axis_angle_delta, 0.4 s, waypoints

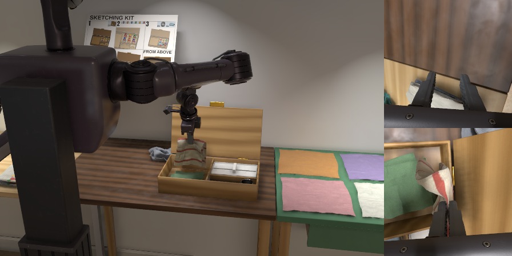R 516 -282 159, 31 0 -95, 95 0 31, 3. L 358 222 106, 43 0 -91, -91 0 -43, 36. Base. Camera -1003 -557 814, 92 16 -36, 17 -99 -1

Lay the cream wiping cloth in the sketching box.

right position: 0.4 0.0 -1.0; rotation: 0.34 -0.72 -0.60 0.5; gripper: 0.4
left position: 0.0 0.0 0.0; rotation: -0.98 -0.21 -0.05 0.1
base: 0.0 0.0 0.0
